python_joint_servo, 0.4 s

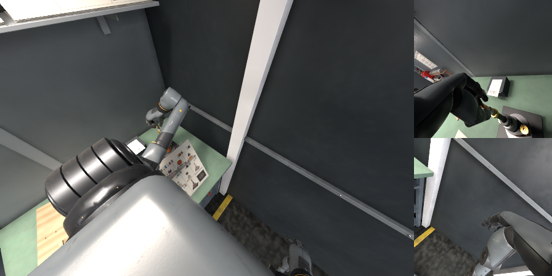R joints -48 17 -27 123 -22 -39 30, 288 -200 943, 0 1 -100, 100 0 0, 96, tips 17 -13 122, 29 106 123, 6 107 125, -18 107 121. L joints 5 25 22 87 -18 -115 103, 347 617 1085, -3 4 -100, 72 -69 -5, 16, tips 17 -31 124, 25 -63 125, 6 -63 125, -13 -41 66. Torso joints 906. Base. Head 40 52. Camera 109 48 1654, 48 40 -78, 64 -77 0
right.servo_j([-0.834, 0.291, -0.477, 2.143, -0.378, -0.676, 0.515])
right.gripper.move(0.096)
right.move_thumb(0.017, -0.013, 0.122)
right.move_index(0.029, 0.106, 0.123)
right.move_middle(0.006, 0.107, 0.125)
right.move_ring(-0.018, 0.107, 0.121)
left.servo_j([0.087, 0.442, 0.387, 1.523, -0.310, -2.005, 1.803])
left.gripper.move(0.016)
left.move_thumb(0.017, -0.031, 0.124)
left.move_index(0.025, -0.063, 0.125)
left.move_middle(0.006, -0.063, 0.125)
left.move_ring(-0.013, -0.041, 0.066)
torso.move(0.906)
base.move(0.000, 0.000, 0.000)
head.move(0.698, 0.900)

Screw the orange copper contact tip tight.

right.servo_j([-0.833, 0.292, -0.477, 2.143, -0.376, -0.676, 0.515])
right.move_index(0.029, 0.106, 0.124)
left.servo_j([0.087, 0.442, 0.387, 1.523, -0.310, -2.004, 1.803])
left.move_index(0.025, -0.064, 0.125)
left.move_middle(0.006, -0.064, 0.125)
